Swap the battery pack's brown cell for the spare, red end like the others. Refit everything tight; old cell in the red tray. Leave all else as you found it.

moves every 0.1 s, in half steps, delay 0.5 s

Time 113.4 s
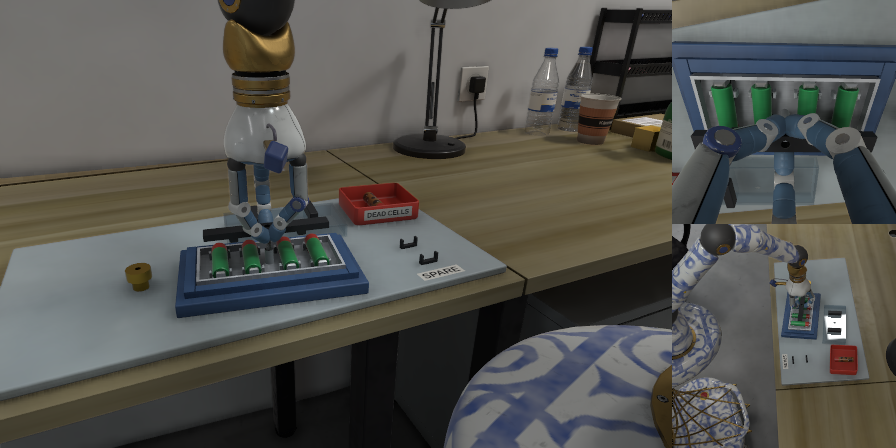C525 R480562378500600500403500526010t500495647i505504647m478513646e529448339

R500506500
R500510500
R500512500
R500512500
R500510500
R500510500
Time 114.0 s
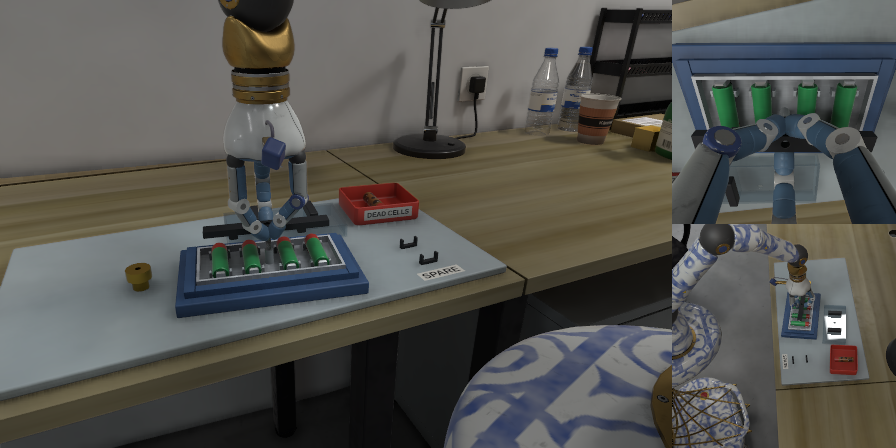C525 R480562378500600500404500527010t500494647i505504647m478513646e529448339

R500510500
R500512500
R502512500
R502512500
R500510500
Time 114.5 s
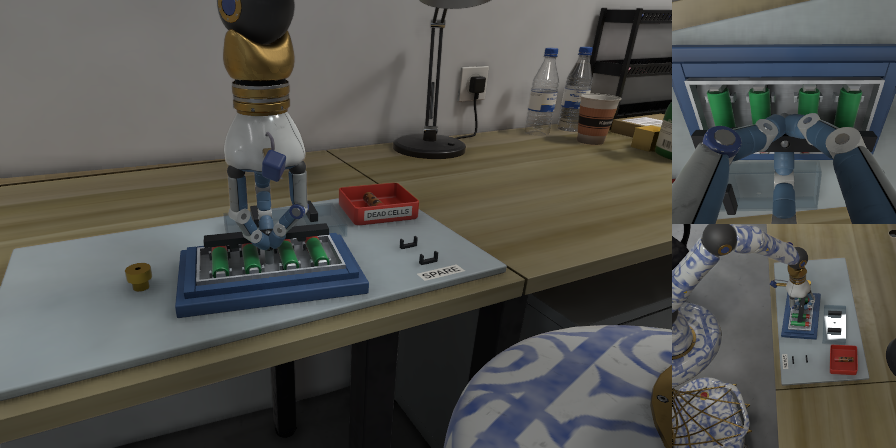C525 R480565378500600500404500528010t500494647i505504647m478513646e528449340

R498510500
R500510500
R500498500t500510494i487491491m511494495
hold
hold
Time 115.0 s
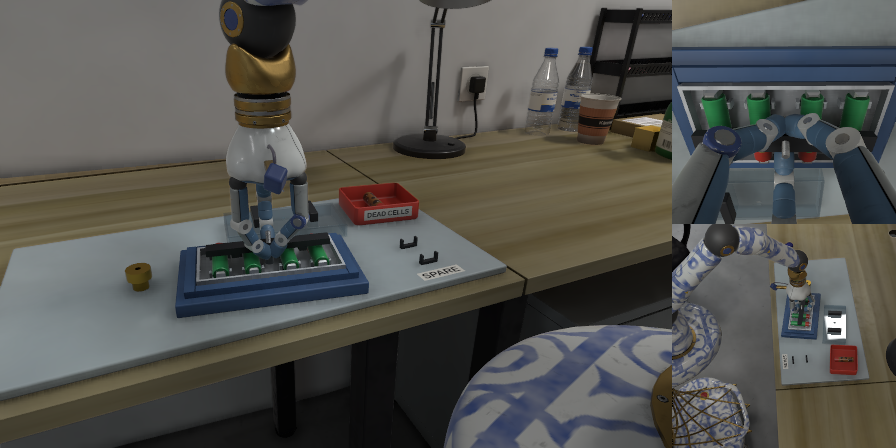C525 R480568378500600500404500528010t500494647i505504647m478513646e527451341

Rt500510495
hold
hold
Rt500496499i504501500m496502499
Rm497502499
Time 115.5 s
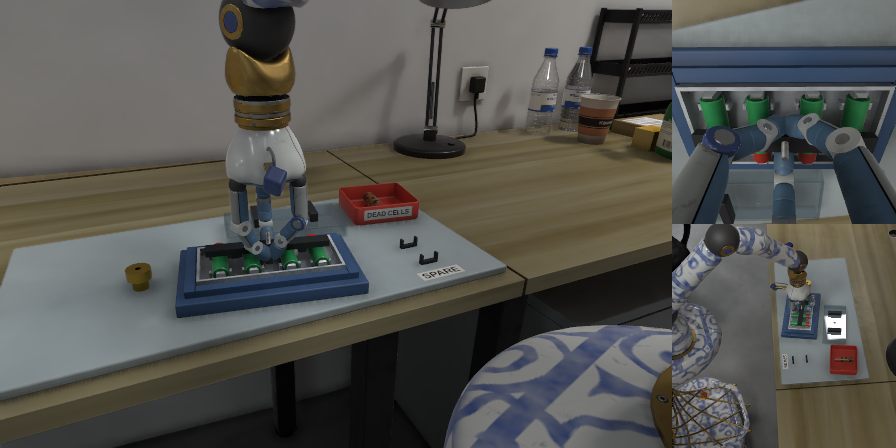C525 R480568378500600500404500528009t500495646i505504647m478513646e527451341

hold
Rt500497501i503502500m495503500
Rm497502501
Rt500498501
Ri501500500
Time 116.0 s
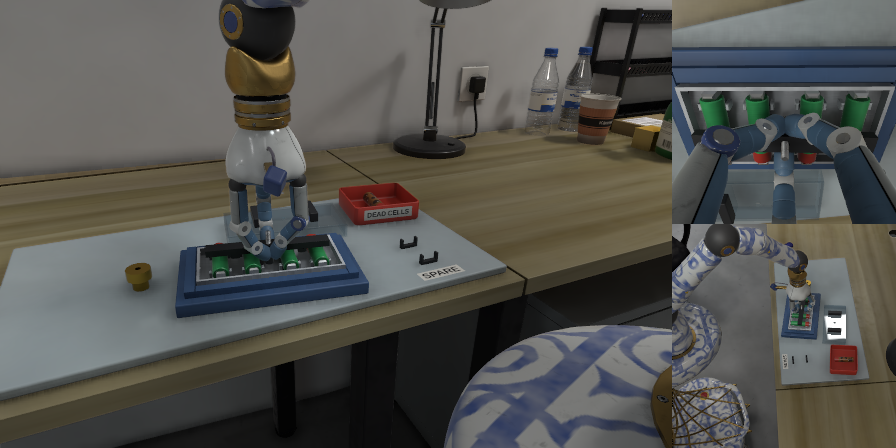C525 R480568378500600500404500528014t500492646i507504647m476514645e527451341

Rt500498500
Rt500497500
Rt500497500
hold
Rt500498501
Rt500498502
R500492500t500501501
R500480500t500502501
R500464500t500502500
R500454502498498500500
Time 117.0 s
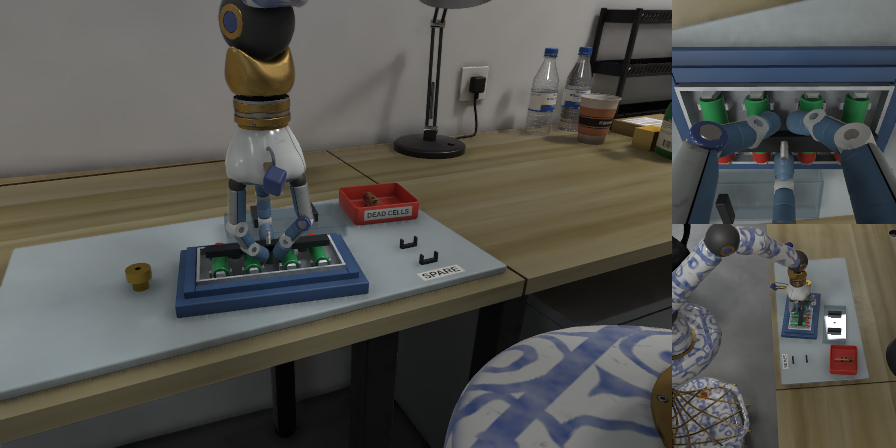C525 R480568378500600500404500528021t500488646i510505647m472516646e527451341

R498454520498486500500t500499500m500500501
R493464537500468500500
R488482553500444500500
R487498559500424498500
R486508563500412498500
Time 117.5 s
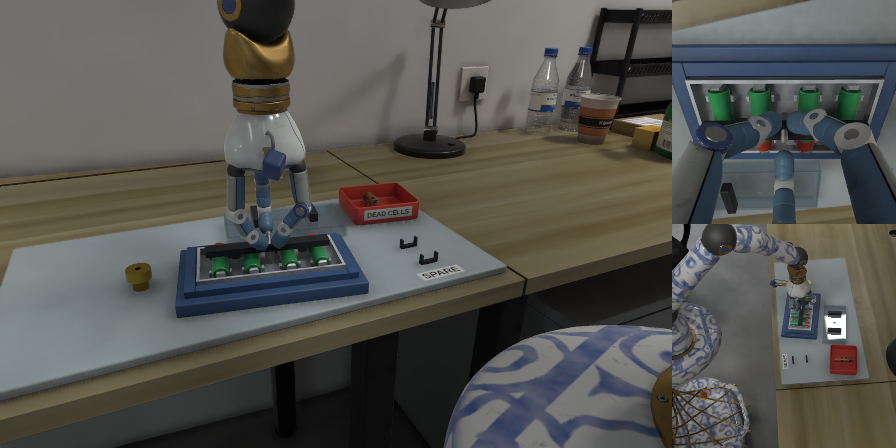C525 R480562379500600500404500527021t500489647i510505647m472516646e529448339

R486510563500408500500
R486512563500408500500
R487514561500410500500
R487514561500412500500
R487512561502416500500
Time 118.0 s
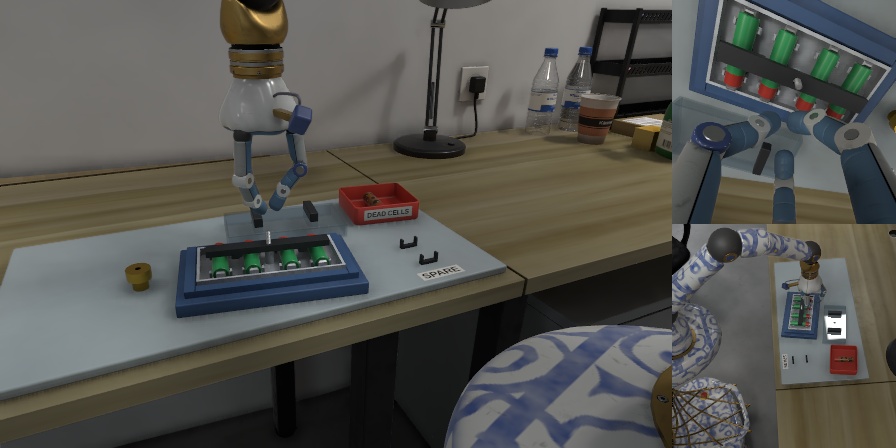C525 R477558392501600500404500473021t500488647i510505647m472516647e531455347

R488510551502434500500
R492508537502458500500
R496504520502480500500
R499500508
hold
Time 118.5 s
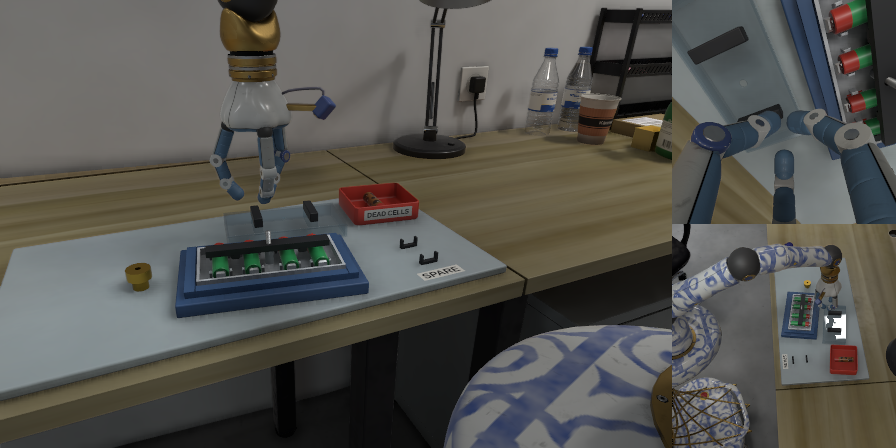C525 R473561409500600499454500411021t500488647i510506647m472516647e530470359

hold
R502512498500496500500
R504526497500494500500
R504532497
R504530498500498500500
R502526498
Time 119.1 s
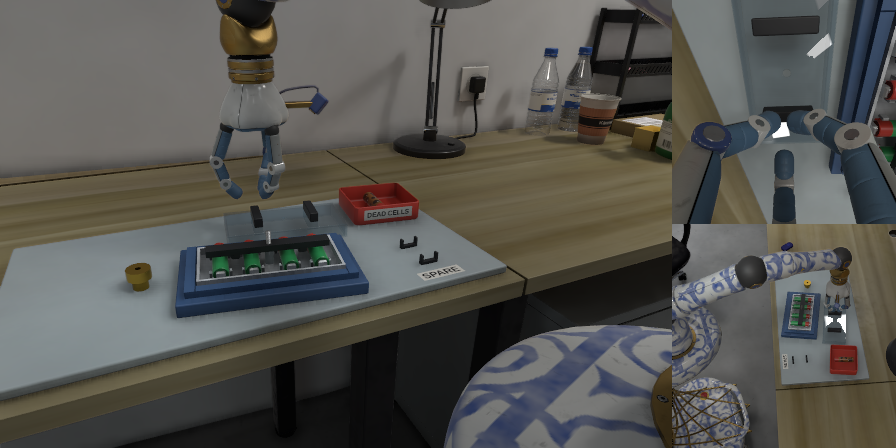C525 R472562414500600500472500404021t500488647i510506647m472516647e529475361

R500522500
R500512500
R500504500
hold
hold
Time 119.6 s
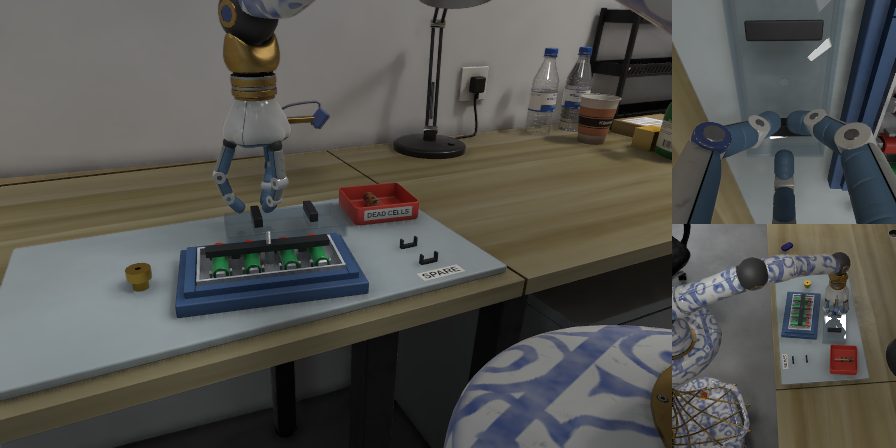C525 R473568413500600500475500403021t500488647i510506647m472516647e529478362

R500500498t500506500i495498500m505497500
R501500494
R501500494t500506500i495497500m505497500
R499500494t500504499i496497499m505497499
Rm505497500
Rm505497500
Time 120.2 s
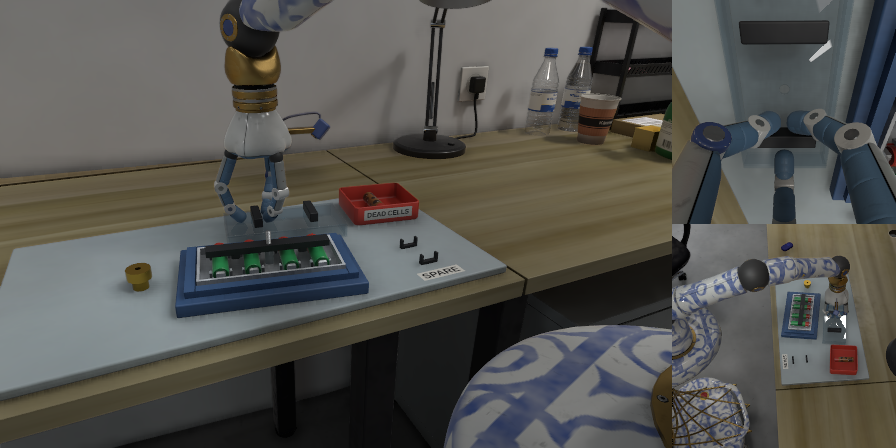C525 R473571413500600500475500403020t500489647i510505647m473516647e529478363

hold
Rt500506497i494496496m504497498
Rt500513493i485491490m513492493
Rt500519488i477486482m521488487
R500496500t500521487i475485480m523487486
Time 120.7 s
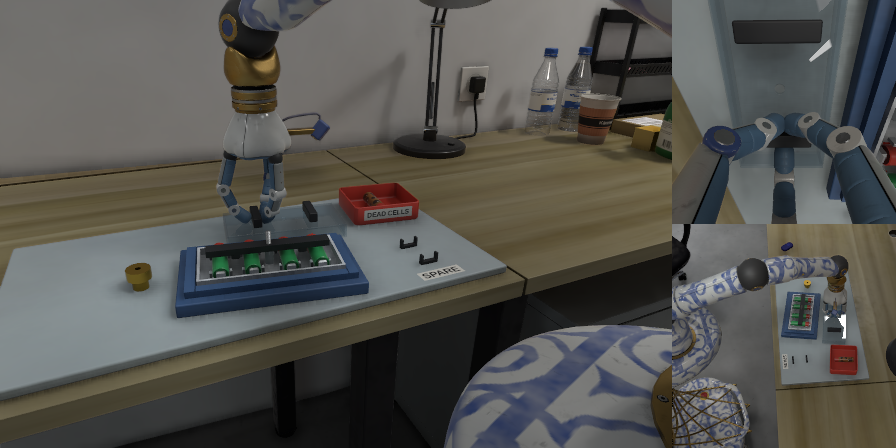C525 R473571412500600500475500403009t500493648i507504648m480512647e529477362

R500482500i476485481m522487487
R500462498t500519488
R499436490
R499416474
R498416445500502500500
R498430419498504500500
R496450399498504500500
R495472393
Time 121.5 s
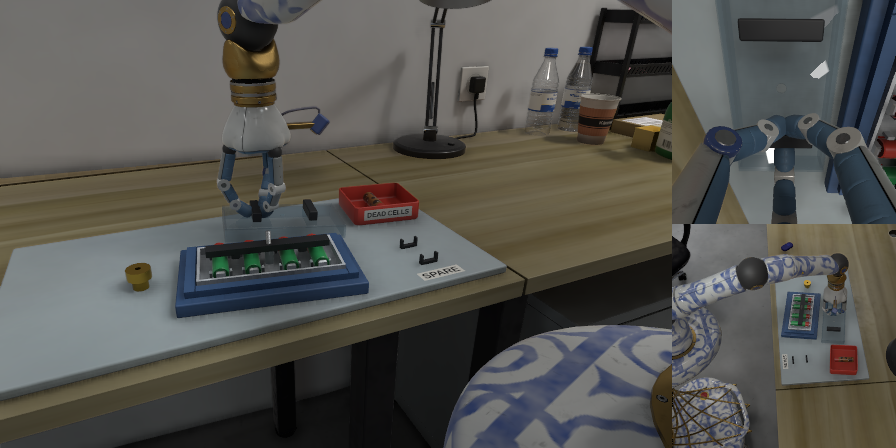C525 R473566412500600500475500403005t500495646i505504647m482511645e530473361

R495508405
R496540429498502500500
R498550464
R499540488
R500522498
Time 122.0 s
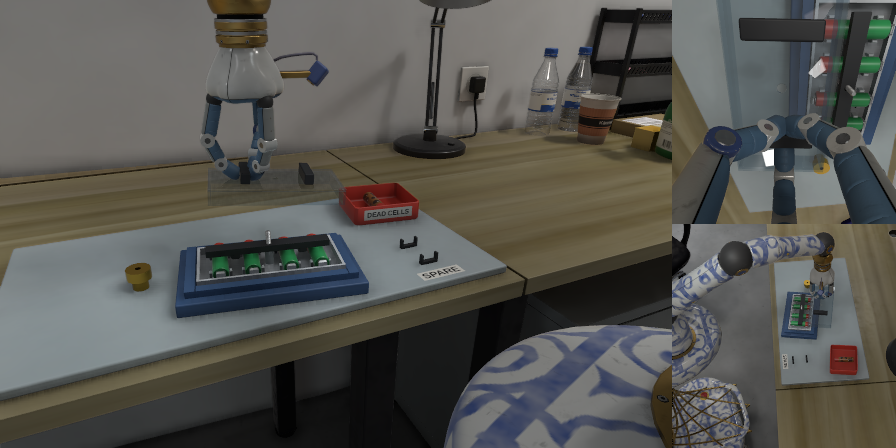C525 R472548393500600501473501404005t500495646i505504647m482510645e535454349

R500508500
hold
hold
R503500494500496500500
R503502490500492500500
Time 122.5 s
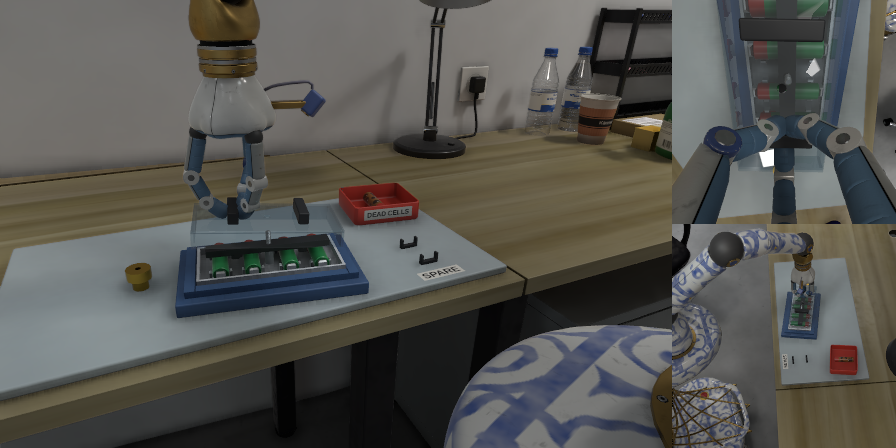C525 R471557380500600500472500404005t500495646i505504647m482510645e534453347

R503502492
hold
hold
hold
R500502500
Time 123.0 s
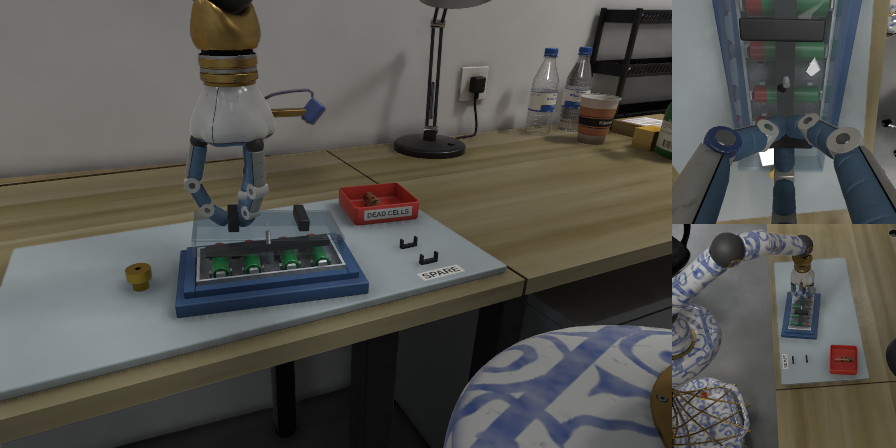C525 R472558379500600500475500403005t500495646i505504647m482510645e534453347

R500506498
R500510498e503506508
R500510500
R500510500
R500510500
R500510500
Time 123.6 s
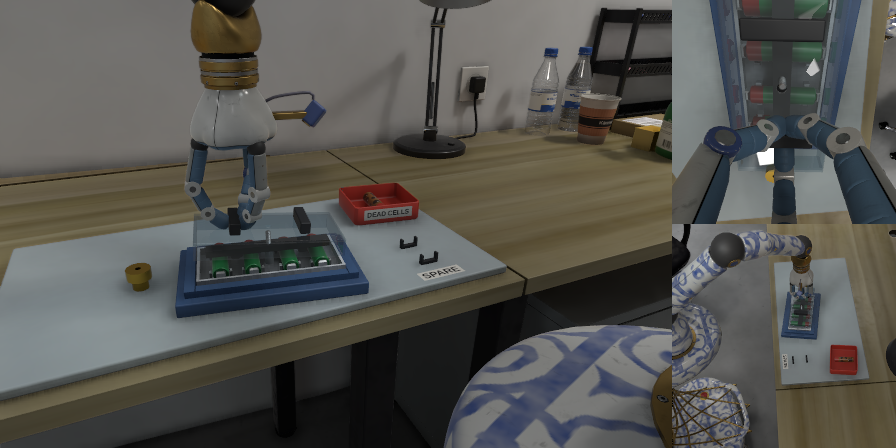C525 R472559379500600500475500403005t500495646i505504647m482510645e534453347

R500510500
R500510500
R500510500
R502510500
R502512500
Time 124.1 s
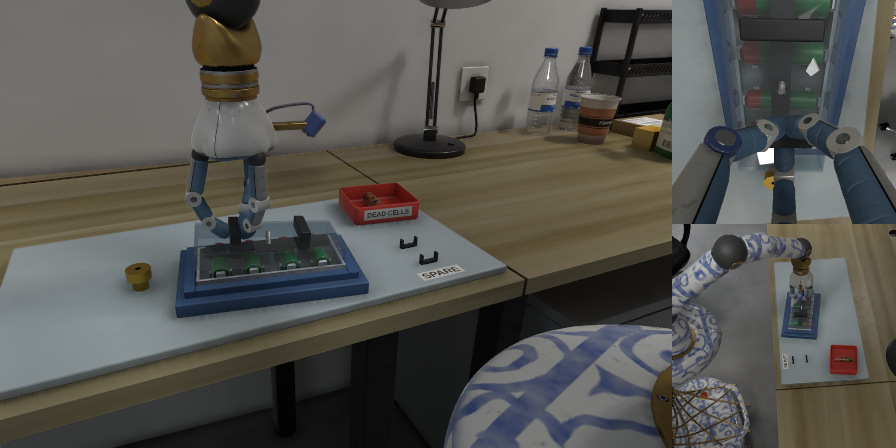C525 R472562379500600500475500403005t500495646i505504647m482510645e534455349

R500498500
R500498500
hold
hold
hold
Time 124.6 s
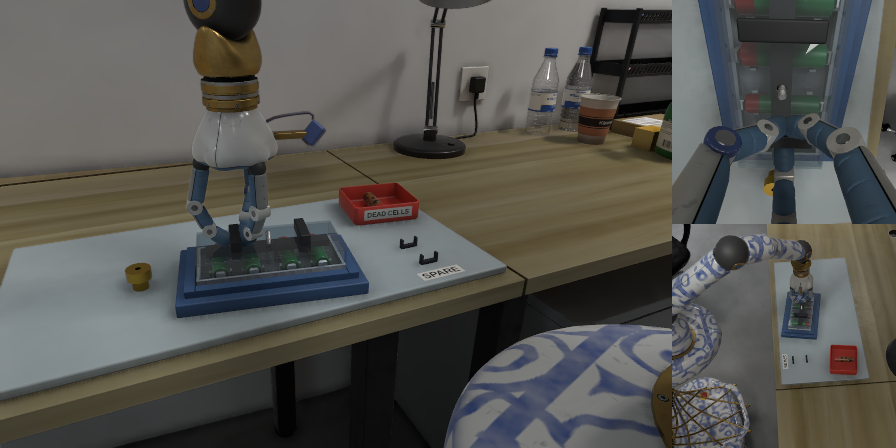C525 R472564379500600500475500403005t500495646i505504646m482510646e533456350

hold
Rt500518488i477485482
Rt500508493i488491489m515492492
R502496500t500490499i506502498m503498499
R502494500t500480500i518509500m495503501
R502482500t500480501m494504501
R496470500t500485501i514509502m494504501
R470466494i507504501m497502501
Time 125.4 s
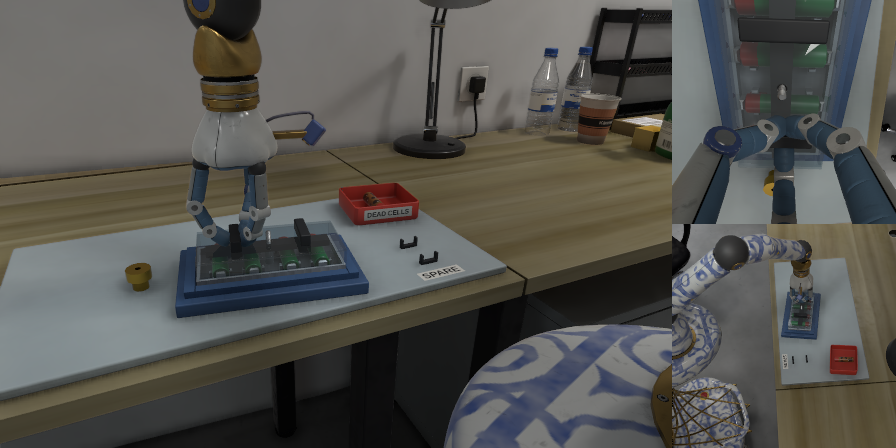C525 R472564379500600500475500403006t500495646i505504646m482510646e533456350

R441474491500504500500t500498500m499500500
R415496488500506500500m501500500
R403518486500508500500
R403528484500510500500
R415526486502510500500
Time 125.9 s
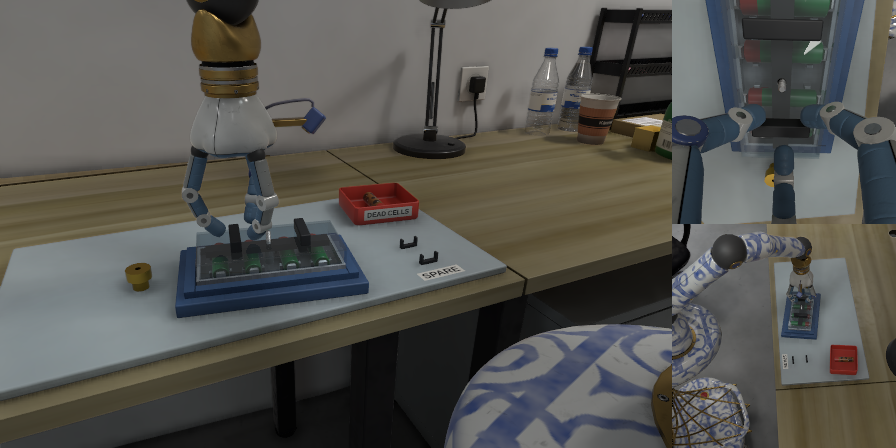C525 R470558378500600500475500403038t500473646i522513647m476514647e533454348

R439518491502508502500
R458512495502506502500
R480506498
hold
hold
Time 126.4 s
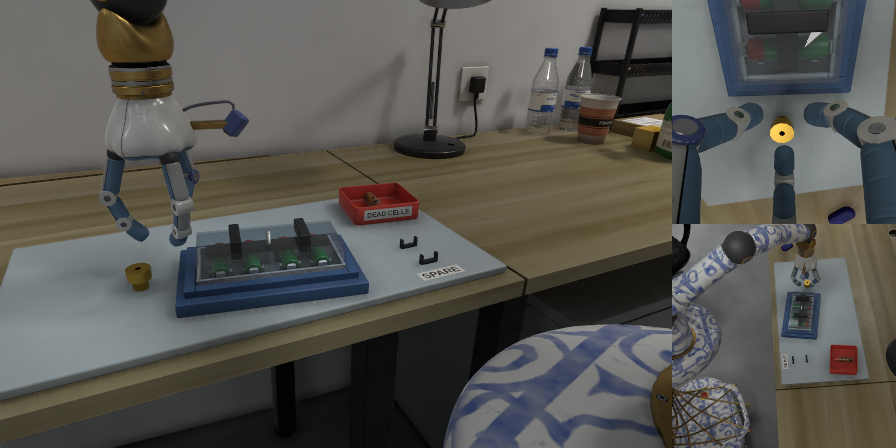C525 R446561375501600499468500405039t500473646i523513647m477514647e516467347

hold
R500514500
R500530502
R502538502
R500536500
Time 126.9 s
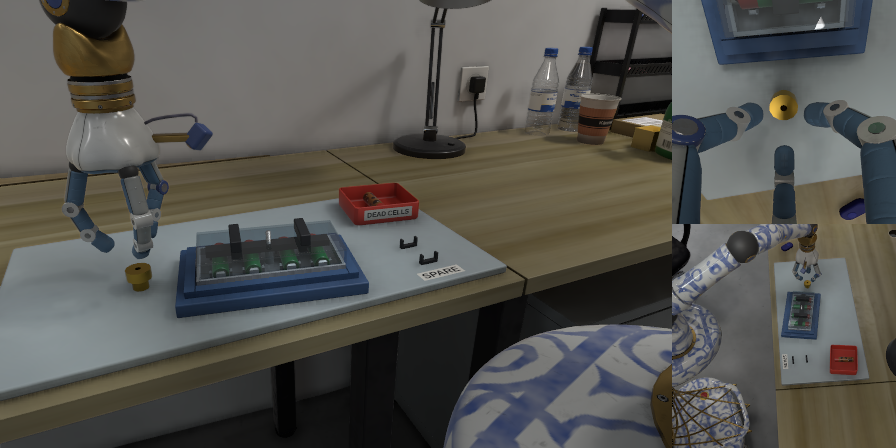C525 R441563374500600500465500406039t500473646i523513647m477514647e511471347

R500532498
R500524500
R502512500
R502504500
hold
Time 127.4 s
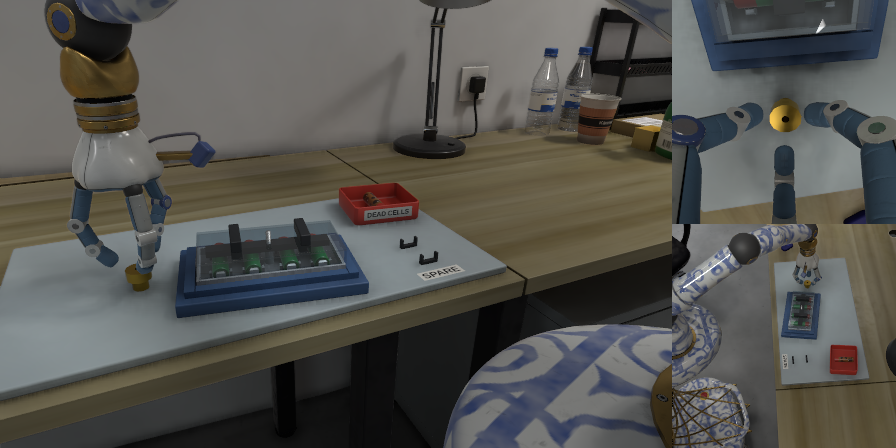C525 R441570374500600500465500406039t500473646i523513647m477514647e510474348

hold
Rt500505500i495497500m505497500
Rt500511500i490494500m510494500
Rt500511500i489494500m511493500
Rt500501500i497499499m503498499
Rt500502498i494497496m506496496
Rt500507495i489494492m512493492
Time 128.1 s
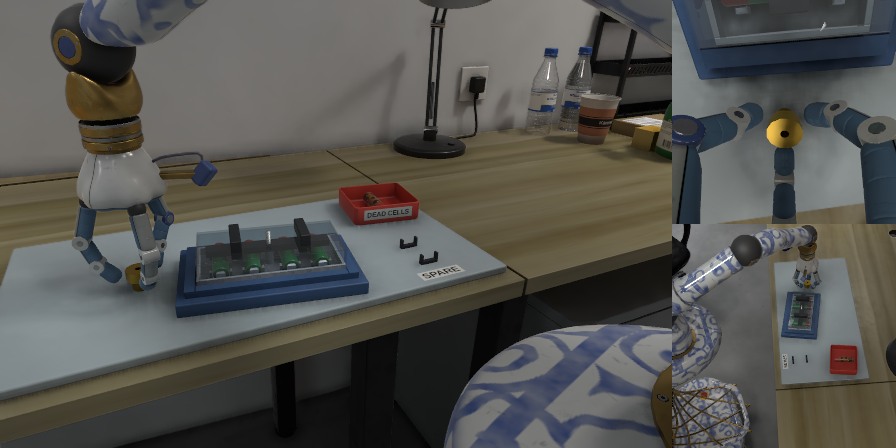C525 R441574374500600500465500406038t500473646i523513647m477514647e509475348

Rt500510495i487493493m514493492
hold
Rm512494494
hold
hold
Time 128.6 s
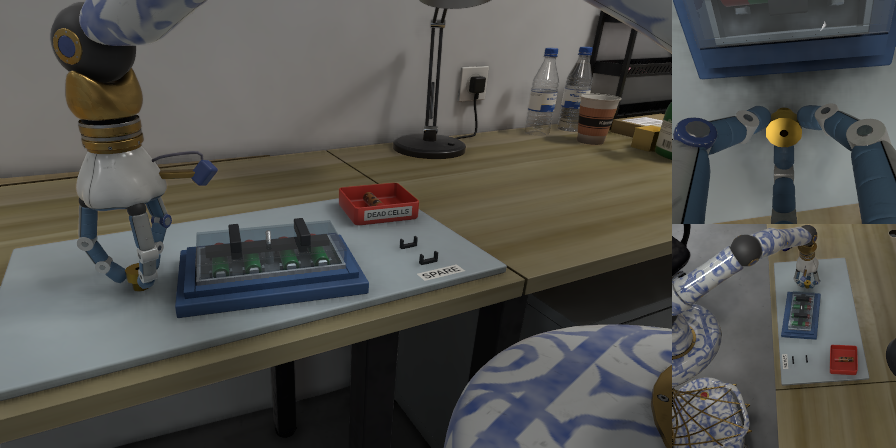C525 R441574374500600500465500406025t500479646i518510646m482510647e509475348

hold
R500484500500498500500
R504466500500494500500
R520444502500482500500
R539432507500468500500
R567436512498450500500
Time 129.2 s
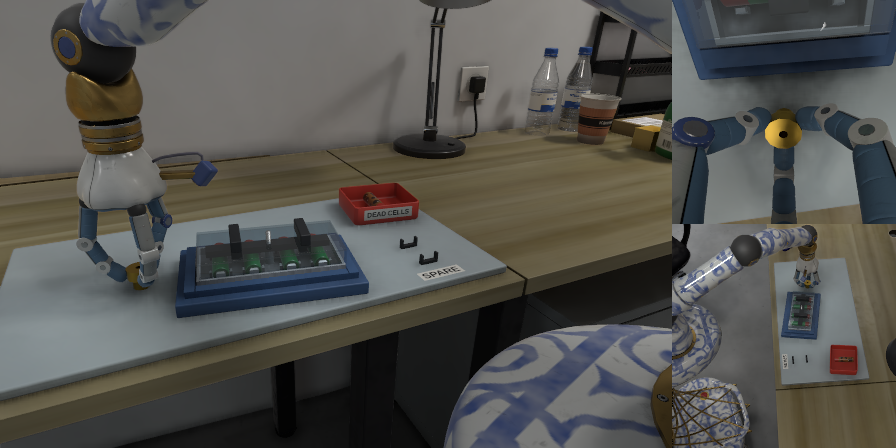C525 R441574374500600500465500406023t500480646i517509646m483510646e509475348

R589446517498438498500
R603458518498434498500
R605466519498434498500
R599474518498436500500
R587484516498440500500
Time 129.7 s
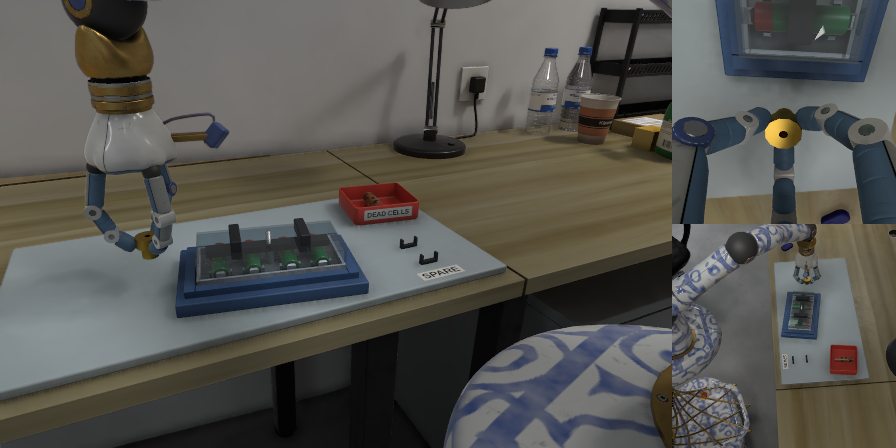C525 R449560376500600500488500401023t500480646i517509646m483510646e519465348

R561500511498454498500
R536512506500470498500
R514512502e515506510
Re507506509
R502500500
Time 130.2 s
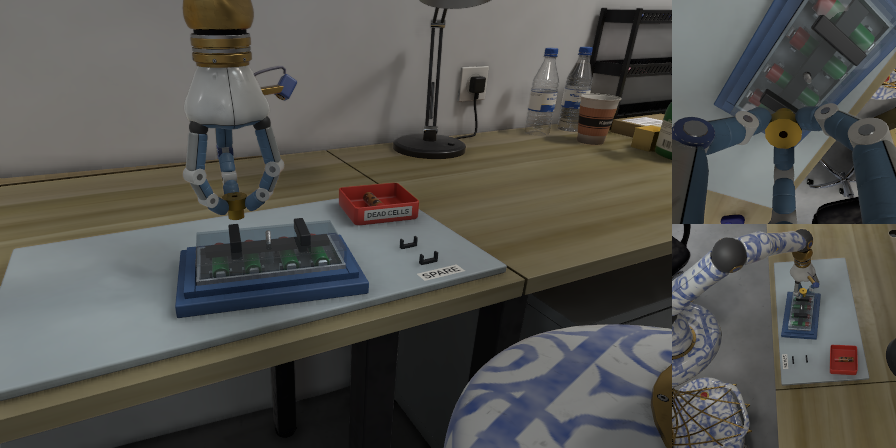C525 R474552380499600500545500411023t500480646i517509646m483510646e541453350

R500500500
hold
R498504500
R498508500
R500510500
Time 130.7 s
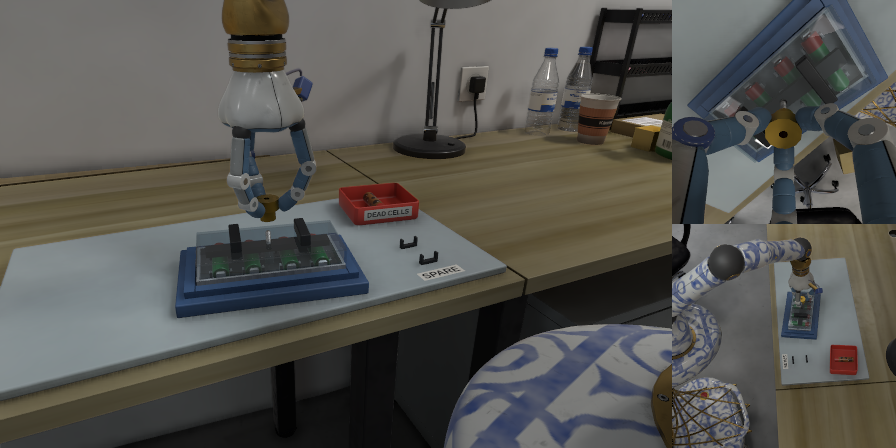C525 R479554381500600500556500417023t500480646i517509646m483510646e545453352

R500512500
R500512500
R500510500500498500500
R502510500
R502510500500500500500
R500510500
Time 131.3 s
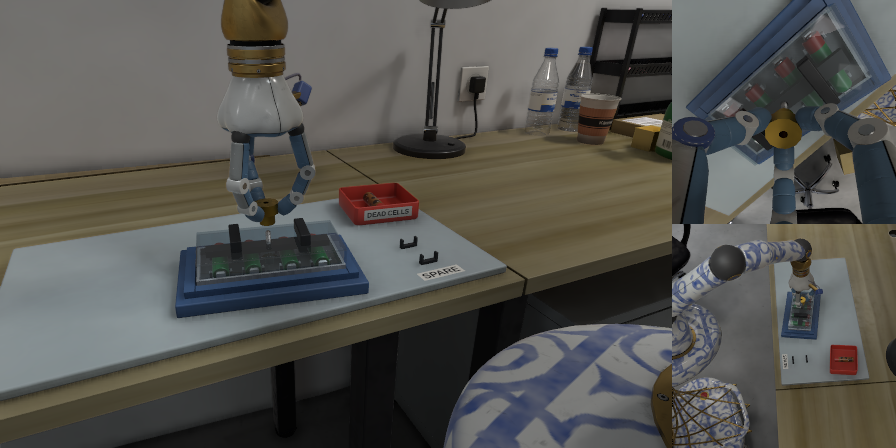C525 R479556381500600500556500417023t500480646i517509646m483510646e544454353

R500510500i489493495m511493494
R500510500
R500510500
R500498500
hold
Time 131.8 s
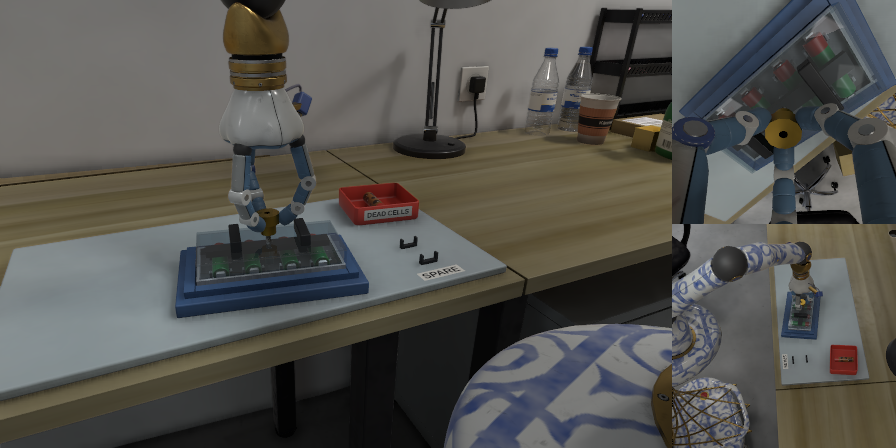C525 R479559381500600500557500418023t500480646i517509646m483510646e544456354

hold
hold
hold
hold
R500500500500522500500
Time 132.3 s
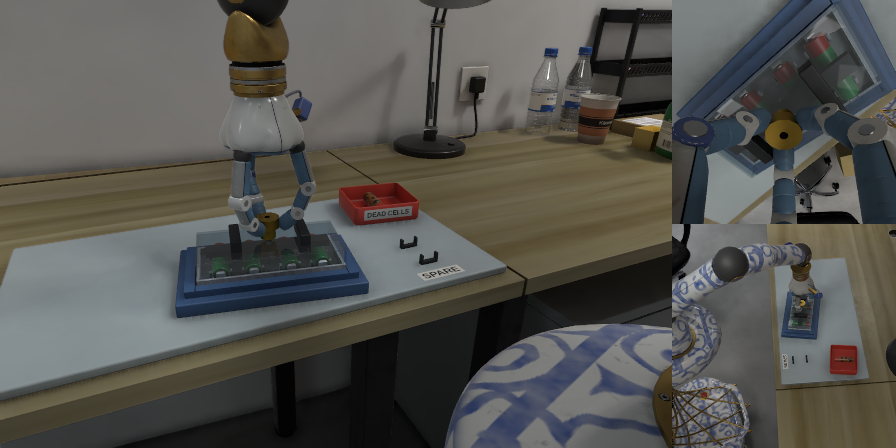C525 R479560381500600500557500418023t500480645i518509646m483510646e543456354

R500500500500548500500
R500500500500574500500
R500500500502594502500i488494494
R500500500502604500500
R500498500500606500500
R500500500500606500500
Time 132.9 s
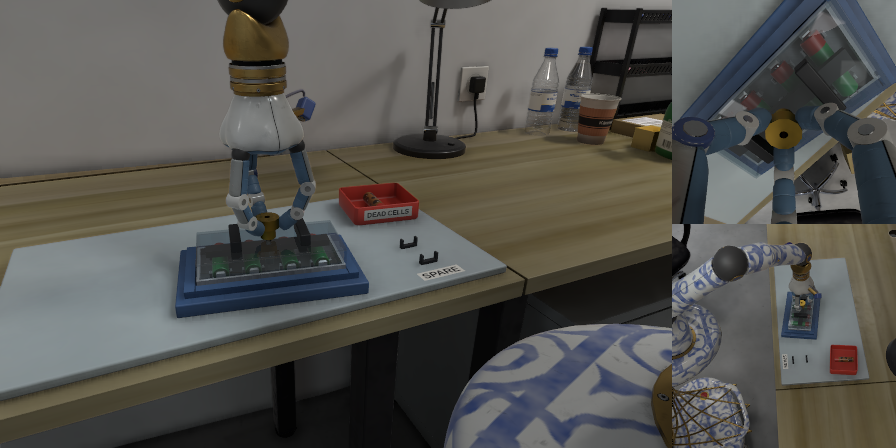C525 R479560381500600500543500409023t500480645i518509646m483510646e542455353

R500500500500606502500
R500498500500606502500
R500498500500604500500
R500500500502604500500
R500500500502604500500
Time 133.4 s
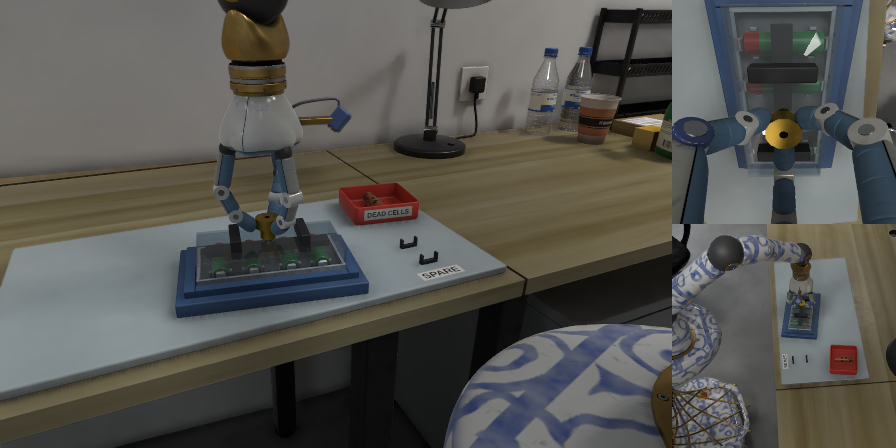C525 R479560381500600500454500411023t500480645i517509646m483510646e537451347

R500498500500604500500
R500498500500606502500
R500498500500606502500
R502500500500606500500t500509496i488495494m510492495
R500500500500604500500
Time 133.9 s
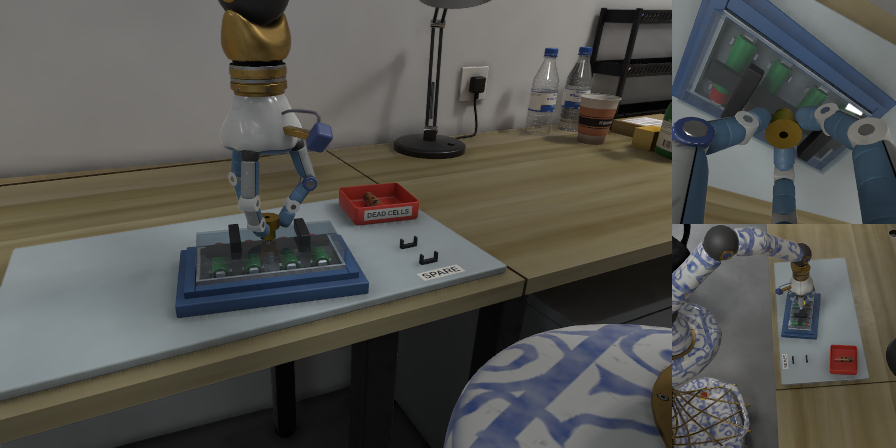C525 R479560381500600500401500487023t500480645i517509646m483510646e531449341

R500498500502604500500
R500498500502606502500
R500500500500606502500
R500500500500604502500
R500498500500604500500
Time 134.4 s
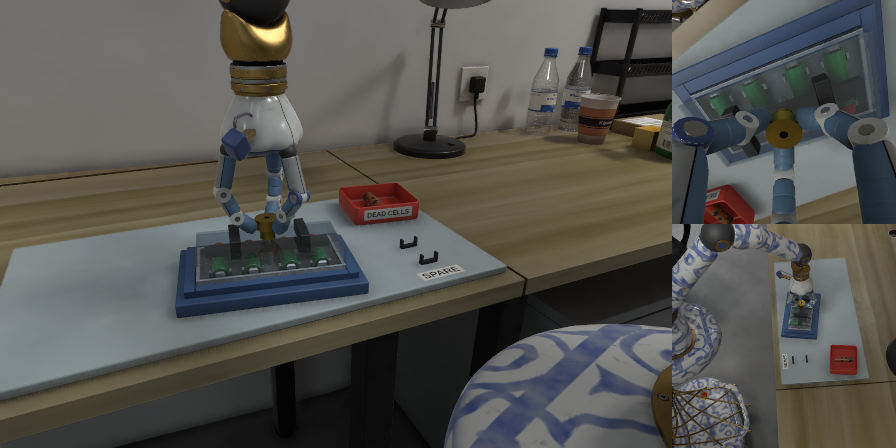C525 R479560381500600500433500574023t500480645i517509646m483509646e525448336

R500498500500606500500
R500500500500606500500
R500500500500604502500i489493495m512493494
R500498500502604502500
R500498500502606500500
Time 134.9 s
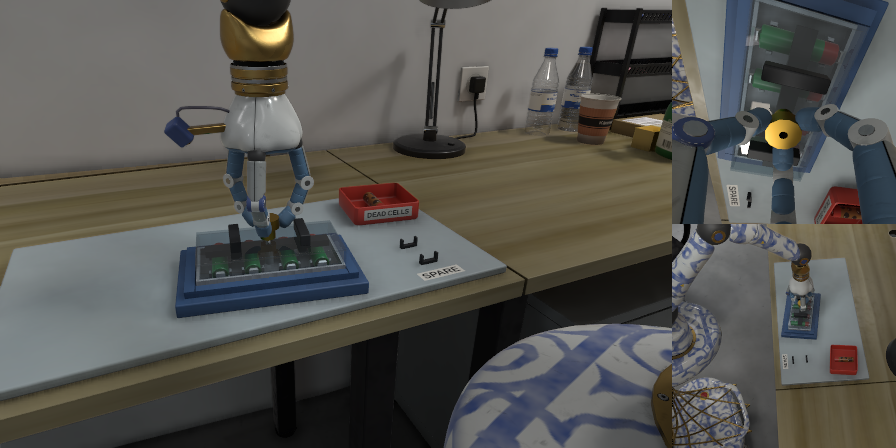C525 R479561381500600500523500597023t500480645i517510646m482509646e520448331

R500500500500606500500
R500500500500604502500
R500500500500604502500
R500500498500604500500
R500500500500598500500
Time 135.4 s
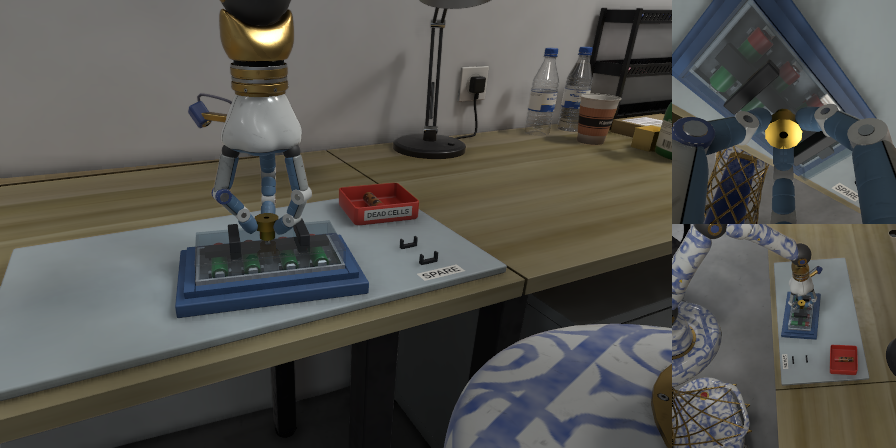C525 R479561381500600500593500536023t500480645i517509646m483510646e514449325

R500500500500562500500
R500498500500524500500
hold
hold
R500500500500498500500t500507497i491495496m509495496
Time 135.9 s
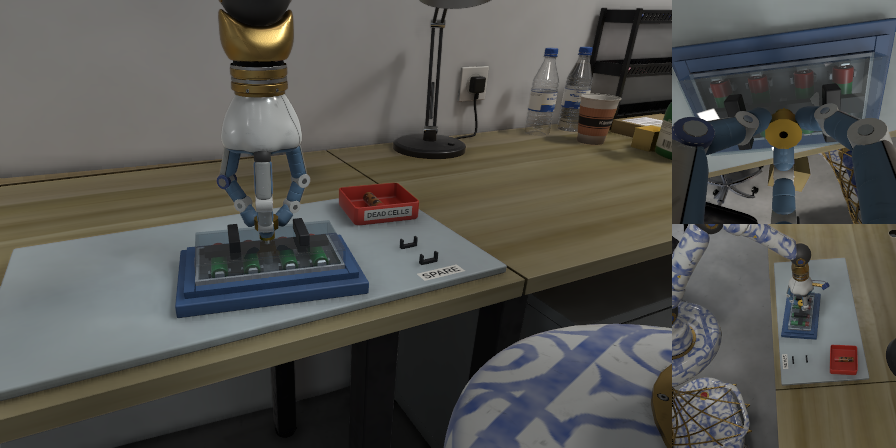C525 R480561381500600500584500445023t500480645i517509646m483510646e507452320

R500500500500494500500t500502499i497498499m503498499
R500500500500482500500t500499500i501500500m499500500
R500500500500464500500t500499500i501501500m499501500
R502500500500434500500t500498500i502501500m498501500
R500500500500408500500t500498500i502501500m498501500
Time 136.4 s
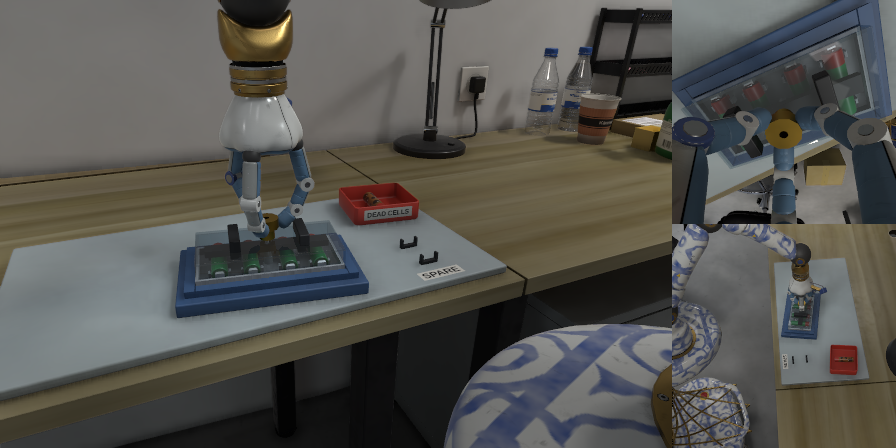C525 R480561381500600500578500437023t500480645i517509646m483510646e507452319

R500500500500396498500t500497500i503501500m498502500
R500500500500394498500
R502498500500394500500i502501500m498502500
R502498500500394500500t500499501i502502500m498501500
R500500500500394500500t500499501
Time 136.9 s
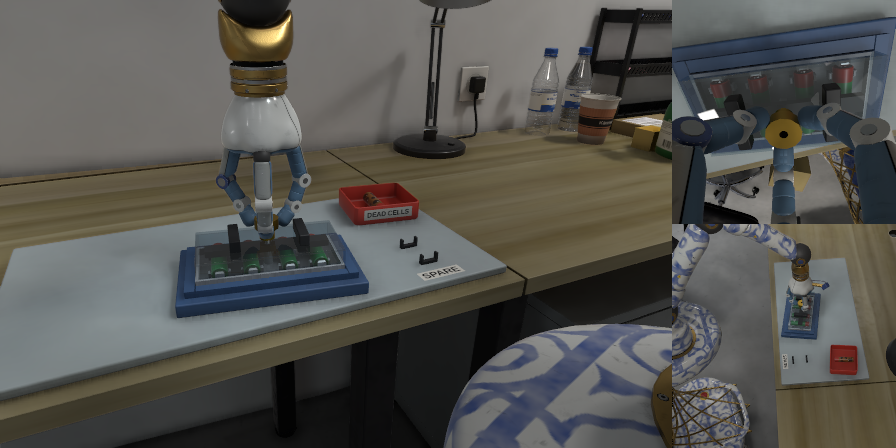C525 R480561381500600500598500478029t500477646i519511646m480511646e510451322

R500500500500396498500t500499501
R500498500500394498500t500499500
R500498500500394500500
R500500500498394500500
R502500502498396498500
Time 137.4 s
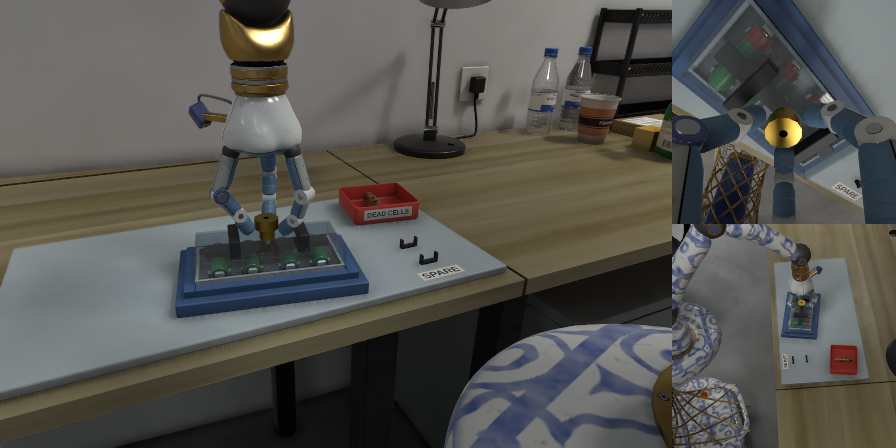C525 R479561381500600500573500569035t500475646i522513646m478513646e516449327

R500500500500394498500
R500500500500394500500
R500500500500394500500e527502525
R500500500500396500500
R502500500498396498500
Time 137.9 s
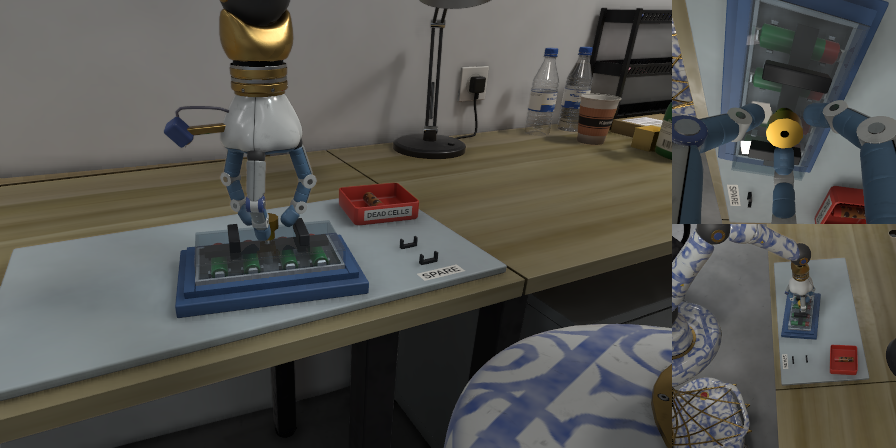C525 R479561381500600500484500599036t500474646i523513647m478513646e522448332

R500500500498394498500
R500500500500394500500
R500500500500394500500
R500500500500396498500
R500500500500396498500
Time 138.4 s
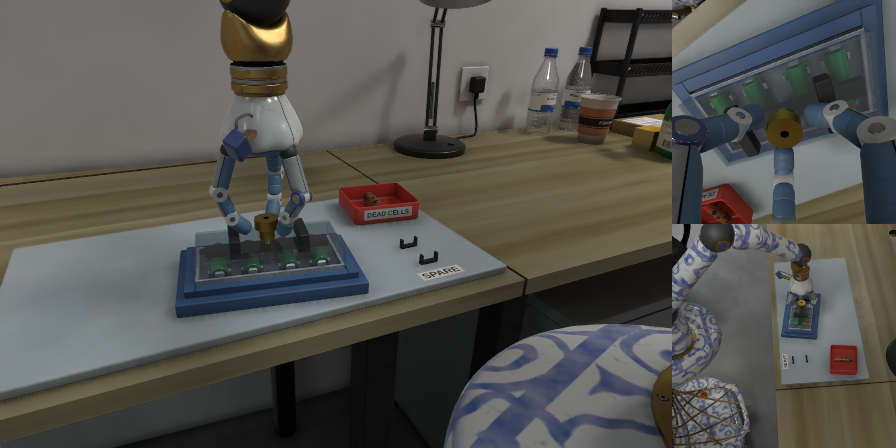C525 R479560381500600500410500543036t500474646i523513647m478513646e528448338

R500500500498394500500
R500500500498392500500
R500498500500394500500
R500500498500394500500
R500500498500394500500
